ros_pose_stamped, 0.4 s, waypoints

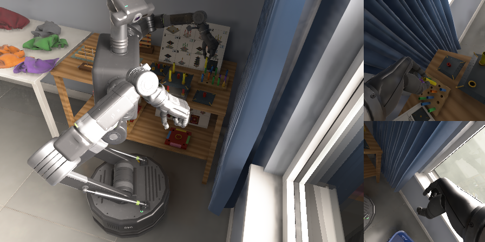R 207 -336 1128, 0 0 -100, 100 9 0, 23, tips 15 20 125, 15 73 125, 7 44 74, -10 40 66, -22 39 59. L 475 351 960, 0 1 -100, -62 79 0, 1, tips 15 -34 124, 16 -57 126, 7 -44 65, -10 -41 58, -22 -41 52. Base. Camera 105 -950 1757, 14 70 -70, 99 -12 8
right_pose: {position: {x: 0.2065, y: -0.3360, z: 1.1285}, orientation: {x: 0.676, y: 0.737, z: -0.001, w: 0.002}}
right_gripper: {position: 0.0233}
right_thumb: {thumb_x: 0.0147, thumb_y: 0.0201, thumb_z: 0.1248}
right_index: {index_x: 0.0152, index_y: 0.0733, index_z: 0.1255}
right_middle: {middle_x: 0.0066, middle_y: 0.0436, middle_z: 0.0740}
right_ring: {ring_x: -0.0102, ring_y: 0.0401, ring_z: 0.0657}
right_little: {little_x: -0.0216, little_y: 0.0392, little_z: 0.0593}
left_pose: {position: {x: 0.4748, y: 0.3512, z: 0.9595}, orientation: {x: -0.326, y: 0.945, z: 0.003, w: 0.003}}
left_gripper: {position: 0.0011}
left_thumb: {thumb_x: 0.0153, thumb_y: -0.0343, thumb_z: 0.1238}
left_index: {index_x: 0.0159, index_y: -0.0568, index_z: 0.1256}
left_middle: {middle_x: 0.0068, middle_y: -0.0440, middle_z: 0.0646}
left_ring: {ring_x: -0.0103, ring_y: -0.0410, ring_z: 0.0577}
left_little: {little_x: -0.0216, little_y: -0.0412, little_z: 0.0523}
base: {forward: 0.0000, left: 0.0000, turn_left: 0.000}

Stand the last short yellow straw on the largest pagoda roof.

right_pose: {position: {x: 0.2058, y: -0.3359, z: 1.1287}, orientation: {x: 0.676, y: 0.737, z: 0.000, w: 0.002}}
right_thumb: {thumb_x: 0.0146, thumb_y: 0.0202, thumb_z: 0.1248}
right_index: {index_x: 0.0151, index_y: 0.0737, index_z: 0.1254}
right_middle: {middle_x: 0.0066, middle_y: 0.0436, middle_z: 0.0741}
right_ring: {ring_x: -0.0103, ring_y: 0.0400, ring_z: 0.0657}
right_little: {little_x: -0.0213, little_y: 0.0392, little_z: 0.0593}
left_pose: {position: {x: 0.3804, y: 0.3319, z: 0.9694}, orientation: {x: -0.325, y: 0.946, z: 0.001, w: -0.002}}
left_gripper: {position: 0.0001}
left_thumb: {thumb_x: 0.0161, thumb_y: -0.0408, thumb_z: 0.1219}
left_index: {index_x: 0.0169, index_y: -0.0499, index_z: 0.1235}
left_middle: {middle_x: 0.0068, middle_y: -0.0450, middle_z: 0.0639}
left_ring: {ring_x: -0.0101, ring_y: -0.0429, ring_z: 0.0569}
left_little: {little_x: -0.0212, little_y: -0.0412, little_z: 0.0521}
